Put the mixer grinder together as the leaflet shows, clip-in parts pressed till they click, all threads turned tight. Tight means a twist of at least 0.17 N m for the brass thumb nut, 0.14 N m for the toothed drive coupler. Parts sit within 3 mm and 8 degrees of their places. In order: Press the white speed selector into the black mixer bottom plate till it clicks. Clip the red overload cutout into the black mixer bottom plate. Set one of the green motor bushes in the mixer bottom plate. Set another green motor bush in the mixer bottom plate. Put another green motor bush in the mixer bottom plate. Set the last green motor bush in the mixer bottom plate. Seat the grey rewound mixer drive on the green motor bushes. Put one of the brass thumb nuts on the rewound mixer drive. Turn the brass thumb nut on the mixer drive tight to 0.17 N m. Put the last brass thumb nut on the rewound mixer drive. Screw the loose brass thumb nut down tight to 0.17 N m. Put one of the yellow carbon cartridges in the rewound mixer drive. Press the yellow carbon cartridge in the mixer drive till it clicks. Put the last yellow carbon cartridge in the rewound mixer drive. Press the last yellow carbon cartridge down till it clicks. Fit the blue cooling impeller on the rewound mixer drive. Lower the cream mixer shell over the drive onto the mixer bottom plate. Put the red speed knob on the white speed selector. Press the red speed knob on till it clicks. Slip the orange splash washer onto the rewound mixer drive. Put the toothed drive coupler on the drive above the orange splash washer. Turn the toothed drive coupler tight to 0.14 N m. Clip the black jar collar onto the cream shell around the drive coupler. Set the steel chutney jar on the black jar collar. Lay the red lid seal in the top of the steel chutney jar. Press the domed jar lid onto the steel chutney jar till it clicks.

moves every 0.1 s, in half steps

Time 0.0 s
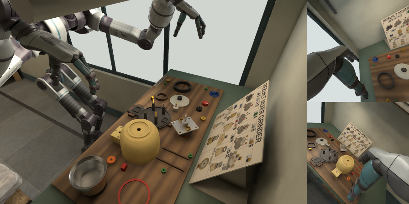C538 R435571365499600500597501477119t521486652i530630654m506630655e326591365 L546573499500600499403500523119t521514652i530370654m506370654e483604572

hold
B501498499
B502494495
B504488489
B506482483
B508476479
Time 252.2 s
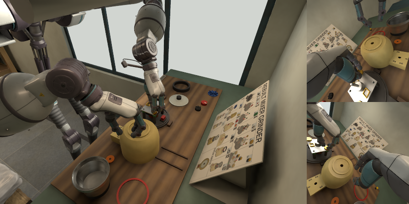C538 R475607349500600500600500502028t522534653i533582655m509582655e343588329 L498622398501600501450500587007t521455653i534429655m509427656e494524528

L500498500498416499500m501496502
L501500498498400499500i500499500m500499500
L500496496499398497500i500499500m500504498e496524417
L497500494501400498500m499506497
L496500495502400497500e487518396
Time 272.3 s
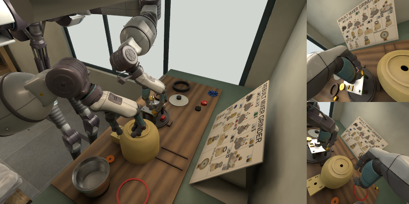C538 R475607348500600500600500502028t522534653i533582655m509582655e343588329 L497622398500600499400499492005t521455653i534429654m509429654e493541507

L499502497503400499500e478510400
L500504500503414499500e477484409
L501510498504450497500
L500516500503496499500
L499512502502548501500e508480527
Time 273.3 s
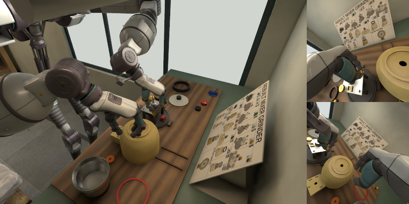C538 R475607349500600500600500502028t522534653i533582655m509582655e342588329 L498623398501600500401501516003t523454653i534429654m509433653e494535510

L498510503499604502500m501494504e510484597
L501510503498602503500m501493504e506486588
L501510503498596503500t499501500e501482572
L501510503499586502500i499501500m501492504
L499510502499556502500i499502500m501491505
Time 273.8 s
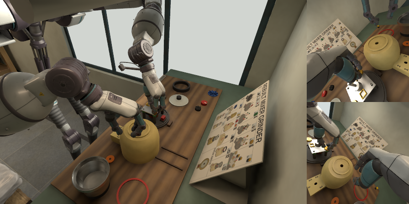C538 R475606349500600500600500502028t522534653i533582655m509582655e343588329 L498623398501600501444500583004t521455653i534428655m509433653e495529528

Lm500490505
Lt501500500
Lm501489505
Lm501489505
Lt500501500i500501499m501487505
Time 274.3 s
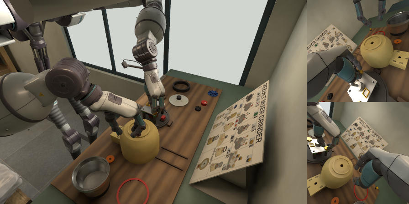C538 R475607349500600500600500502028t522534653i533582655m509582655e343588329 L498623399501600500453500588005t521455653i533429655m509432653e495528530

L498504499t500504500i500497499m501483505
L495498497t500508500i500492499m501477504
L496496495499478502500t500509500i500489499m501474503
L497500496500452500500t500507500i500492500m500482501e501514478
L497500496500434500500m500504498
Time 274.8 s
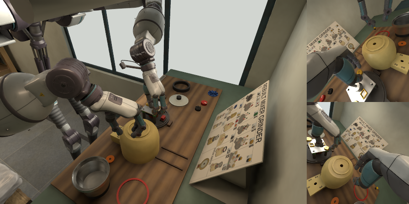C538 R475607348500600500600500502028t522534653i533582655m509582655e343588329 L497623398500600500440500580032t521464653i534419654m510405657e495530528

L497496496501430498500i500500501m499512498e500512452
L499498497499430497500
L497500496499430497500m500505499e496508438
L498502499501430498500m500502499
L499500497501434498500
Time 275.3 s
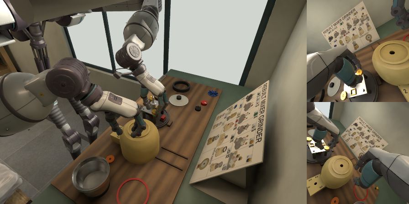C538 R475606349500600500600500502028t522534653i533582655m509582655e343588329 L497622398500600499405500532027t521466653i534418655m509417655e494533516

L498512499503454499500e494514449
L498522499
L502520501
L502514501
L500506500
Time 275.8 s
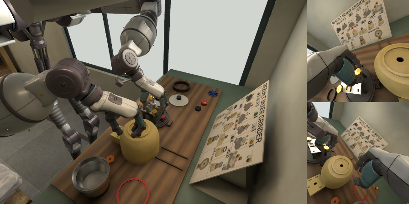C538 R475607348500600500600500502028t522534653i533582655m509582655e343588329 L497626398500600500401500512027t521466653i534418655m509418654e494536509

hold
hold
hold
hold
Lt500497500i500503500m500503500
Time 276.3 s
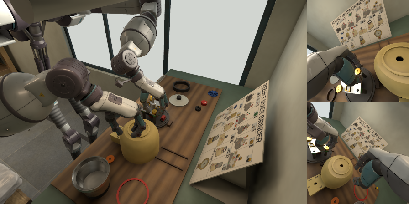C538 R475607348500600500600500502028t522534653i533582655m509582655e343588329 L497626397500600500401500512027t521466653i534418655m509418654e494536509

Lt500495500i500505500m500504500
Li500505500m500504500
Lt500496500i500501500m500501500
Lt500496500m500499500
Lt500496500
Lt500497499i500504499m500502499
Lt501486495i499510497m500509497
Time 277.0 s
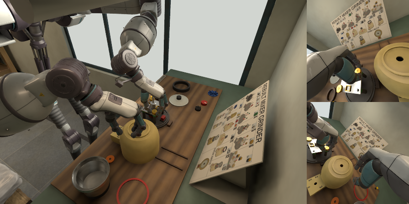C538 R475607349500600500600500502028t522534653i533582655m509582655e343588329 L497626398500600500401500512018t521459653i534421655m509420655e494536509

Lt503475491i498515495m499514495
Lt502479493i498512496m499511496
L500500500500510500500
L499500502500532500500
L499500502500550500500e506486547
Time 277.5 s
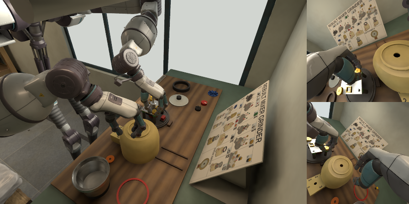C538 R475607348500600500600500502028t522534653i533582655m509582655e343588329 L497626398500600500403500526013t522457653i534424654m508423654e494536511

L501500503500560500500t502478492i498511497m500511496
L501500503499560502500t502476491i498513496m500512495e505484556
L501502503499560502500t502473489i497514495m500514494
L500502500499560502500t502472489i497515495e502486549
L502500501499562502500
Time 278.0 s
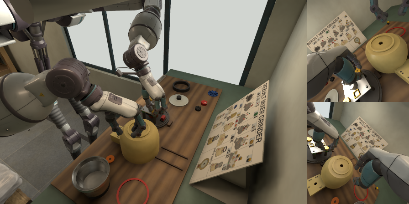C538 R475607349500600500600500502028t522534653i533582655m509582655e343588329 L497626398500600501429500570012t523457652i534425654m508423654e495533523

L502500501499552502500t501472489
L500500500497528501500
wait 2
Lt501477491i497511496m500512495
Lt500491497i499504498m500505498
Lt501500500i500499500m500499500
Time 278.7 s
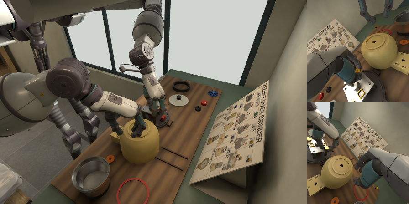C538 R475607349500600500600500502028t522534653i533582655m509582655e343588329 L497626398500600499442501582014t522458653i534425654m508422654e495531528

Lt500501500
Li500499500m500499500
hold
Lt500502500i500498500m500498500
Lt500506500i500495500m500495500
Lt500507500i499495500m501494500
Lt500507500m501496500
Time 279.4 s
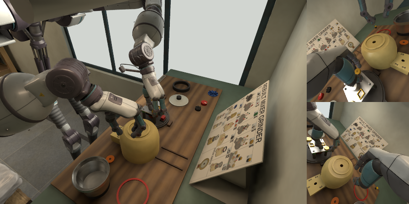C538 R475607348500600500600500502028t522534653i533582655m509582655e343588329 L497626398500600499442501582028t522465653i534419654m509415654e495531528

L502502501500498500500t500505500m501500500
L500502500500472500500m500503500e501502482
L501502498500442500500
L497500496501424498500t499501501m500502500e499518444
L499500497501420498500
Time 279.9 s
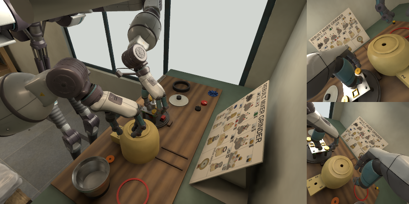C538 R475607349500600500600500502028t522534653i533582655m509582655e343589329 L497626398500600499416500554031t521469653i533418654m509418654e495533523

L500500496501420498500t501499501e494516425
L499502497501422498500t501498500
L499502497501446498500t501497500
hold
hold
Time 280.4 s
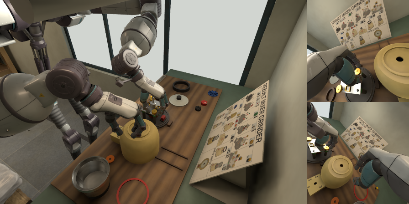C538 R475607348500600500600500502028t522534653i533582655m509582655e343588329 L497626397500600499401500512028t521466654i533418654m509418655e494537510

hold
L500500500501500498500
hold
Lt501499499
hold
Lt500498500i500501500m500501500
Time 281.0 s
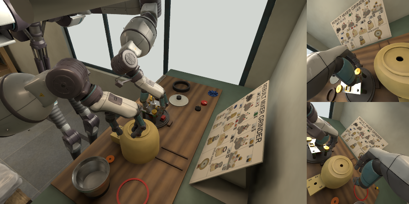C538 R475607348500600500600500502028t522534653i533582655m509582655e343588329 L497626397500600500401501512026t522465653i533418654m509418654e494537509

Lt500497500i500504500m500505500
hold
Lt500496500i500504500m500505500
Li500504500m500500499
Lt500497500i500504500m500499499
Li500501499m500503499
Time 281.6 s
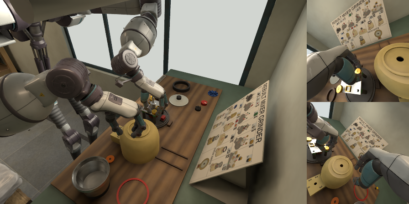C538 R475607349500600500600500502028t522534653i533582655m509582655e343588329 L497626397501600500401501512019t522461653i534423655m509420654e494537509

Lt501486496i499506498m499510497
L499502502500502500500t502478492i498510496m499513495
L500500500500520500500m499512496e502488517
L500500500502542501500t502480493i498510497
L500500500500556500500
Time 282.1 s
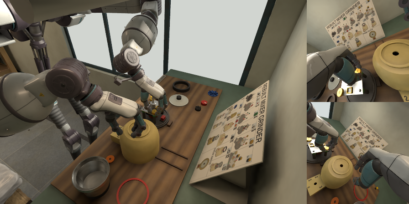C538 R475607348500600500600500502028t522534653i533582655m509582655e343588329 L497626398501600501405500530014t523458652i533424654m509423654e494536512

L501500503499560502500e505486556
L499500502499562502500t500479493i499511497m500511496
L500502500499562502500t500476491i498514495m500513494
L500502500499560502500t500473490i498515495m499514494e502486545
L499500502499556502500t501471489
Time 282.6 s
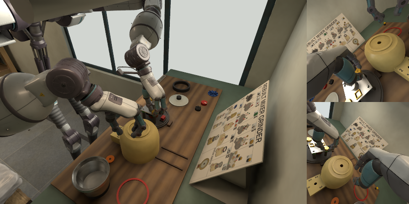C538 R475607349500600500600500502028t522534653i533582655m509582655e343588329 L497626398501600500433500574014t523458652i533424654m508424654e495532525

L500500500499538502500m499515494
Lt500472489
L500500500499504502500t499477492i498512496m500512495
Lt499478492m500511495
L498500499500500500500
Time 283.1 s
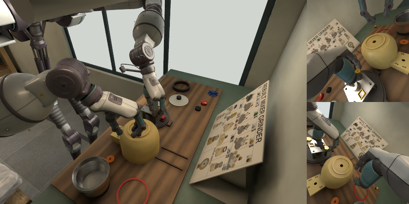C538 R475607348500600500600500502028t522534653i533582655m509582655e343589329 L497626398500600500443500582014t523458653i534424654m508424654e495531528

Lt499488496i499506498m500506497
Lt500499500i500501500m500501500
Lt501500500i500499500m499500500
Lt501500500m500499500
Lt500500499i500499500
L500502500t500501500i500499500m500499500
Lt500504500i500496500m500497500
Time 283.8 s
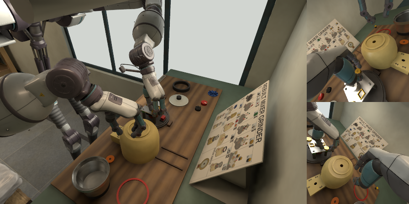C538 R475607349500600500600500502028t522534653i533582655m509582655e343589329 L497626398500600500443500582019t523461653i534422655m508421655e495531528

Lt500504500m500496500
Lt500504500i500498500
Lt500503500m500499500
L500500500500486500500
L500502500500456500500e499512477
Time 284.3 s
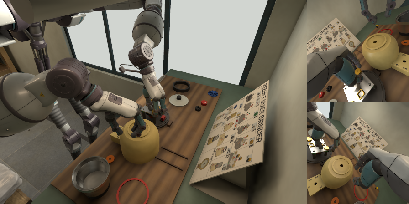C538 R475607349500600500600500502028t522534653i533582655m509582655e343589329 L497626398500600500437500578026t523465653i534419654m508418655e495531527

L498502499500432500500
L499500497501422498500e496518441
L500500496501420498500
L500500496499418497500t500500501m501500500e493516423
L499502497501432498500i500499500
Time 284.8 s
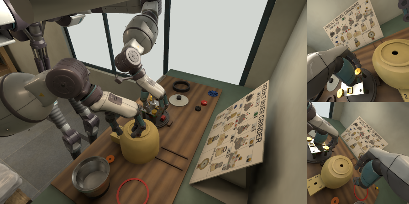C538 R475607348500600500600500502028t522534653i533582655m509582655e343588329 L497626398499600499402500522027t522466653i534419654m509418655e494536514

L498500499502462497500
hold
hold
hold
Lt499498499i500501500
Lt499494499i500505500
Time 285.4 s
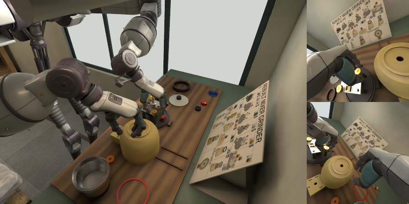C538 R475607349500600500600500502028t522534653i533582655m509582655e343588329 L497626398501600500401501512027t522465653i534418654m509417655e494537509

Lt499495500
Li500505500
Lt500497500i499500500
Lt500495500
hold
Lt500497499i500503499m500503499
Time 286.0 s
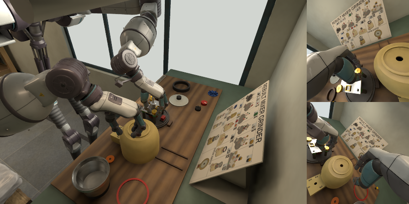C538 R475607348500600500600500502028t522534653i533582655m509582655e343588329 L497626397500600500401500512020t521459654i533421655m509418655e494537509

Lt502486495i499510497m500508497
Lt503474490i498516495m499513495
L502500501500502500500t504470487i498517494m499514494
L502500501500520500500
L503500502500542500500t503471488e505486540
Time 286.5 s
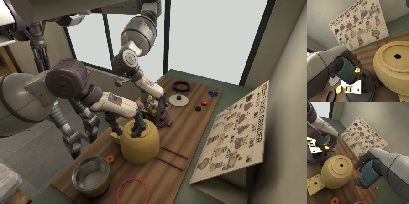C538 R475607348500600500600500502028t522534653i533582655m509582655e343588329 L496626397500600500401500517013t522456652i534424654m508422653e494537510

L503500504500556500500
L503500504500560500500t502472489
L503500502500562500500e504486555
L503500502499562502500
L503500502499562502500
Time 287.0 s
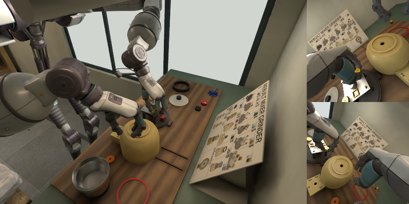C538 R475607349500600500600500502028t522534653i533582655m509582655e343588329 L497626398500600501425500566012t522456652i535425654m508422653e495533523

L503500502499558502500e501484539
L504500500497540501500
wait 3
Lt501484495i498508498m500507498
Lt500498500i500501500m500501500
Lt500501500i500499500m500499500
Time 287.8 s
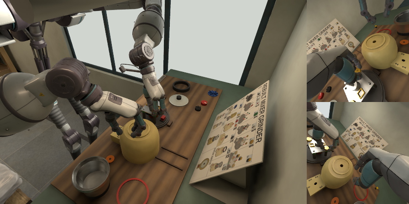C538 R475607349500600500600500502028t522534653i533582655m509582655e343588329 L497626398500600500442500581015t522458653i535424654m508422654e495531528

hold
Lt500500499i500499499m500499499
Li500499500m500499500
Lt500502500i500496500m500496500
Lt500502500
L500502500501486498500i500498500m500498500
L498502499501458498500i500501500m500501500e500510475
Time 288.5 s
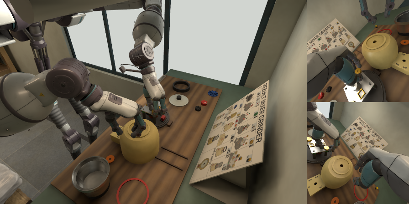C538 R475607349500600500600500502028t522534653i533582655m509582655e343588329 L497626398500600500440500580023t522461652i535419654m508417653e495532528

L498502499500432500500m500502500
L497500496500422500500t501501500m500503500e498518442
L500500496501418498500
L500500496501418498500e492516420
L499500497501432498500
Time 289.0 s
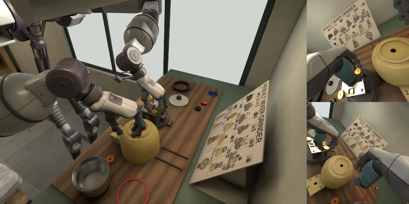C538 R475607348500600500600500502028t522534653i533582655m509582655e343588329 L497626398499600499404499528021t522462652i535421654m508420653e494536514

L498500499502462497500t500501500
Lt500502500i500499500
L500500500t499503501i499499501m500499501
hold
Lt499502501i499499501m501499501
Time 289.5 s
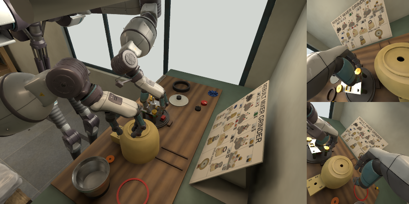C538 R475607349500600500600500502028t522534653i533582655m509582655e343588329 L497626398501600500401501512024t522464653i534419655m508419654e493538509

Lt499499500i499503500m501502500
Lt500496500i500506500m500505500
Li500507499m500505500
Lt500496500i500501499m500499500
Lt500496500
Lt500496499i499504499m500503499
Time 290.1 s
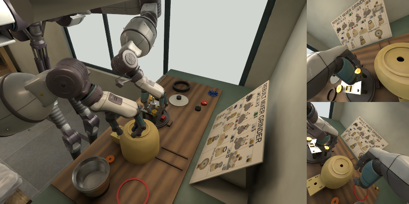C538 R475607349500600500600500502028t522534653i533582655m509582655e343588329 L497626398501600500401501512019t522461653i534422654m509421655e493537509

Lt501485496i498511498m499510497
Lt502475490i497517495m499516494
L500502500500510500500t503470488i497518494m499516493
L499500502500532500500i497518494
L501500503500552500500t503474490i498516494m499513494e507484550
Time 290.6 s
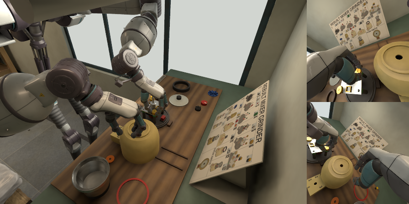C538 R475607348500600500600500502028t522534653i533582655m509582655e343588329 L497626398501600500402501520014t522458653i534424655m509424654e494537511

L501500503499560502500t503471489i497518494m499515494
L501500503499562502500i497518493
L501502503499562502500m500514494e503486552
L502500501500562500500t499472488
L500500500499560502500
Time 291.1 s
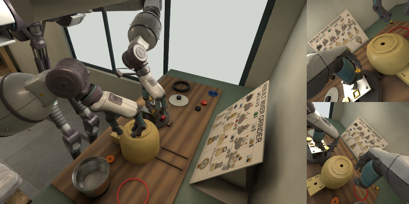C538 R475607349500600500600500502028t522534653i533582655m509582655e343588329 L497626398501600500425500567012t526457653i534425655m508426654e495533524

L502500501499550502500
L500500500499528502500
L500500500
Lt496472489
hold
